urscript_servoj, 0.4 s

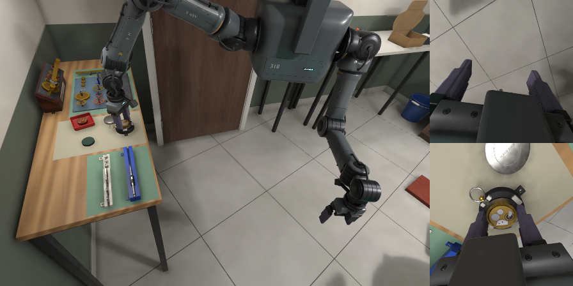R joints -40 132 -63 102 19 20 -140, 161 -688 888, 0 1 -100, -97 26 0, 50. L joints 14 -1 -5 87 2 -101 4, 510 206 769, 0 0 -100, 0 -100 0, 94. Torso joints 418. Camera 926 -332 1566, -70 5 -71, -1 100 9
servoj([-0.6932, 2.3055, -1.1011, 1.7770, 0.3393, 0.3566, -2.4348]) # right
rq_move(120) # right
servoj([0.2398, -0.0165, -0.0914, 1.5245, 0.0296, -1.7648, 0.0636]) # left
rq_move(0) # left
set_torso([0.418])

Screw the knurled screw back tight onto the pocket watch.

servoj([-0.6873, 2.3118, -1.1083, 1.7804, 0.3414, 0.3600, -2.4347]) # right
rq_move(91) # right
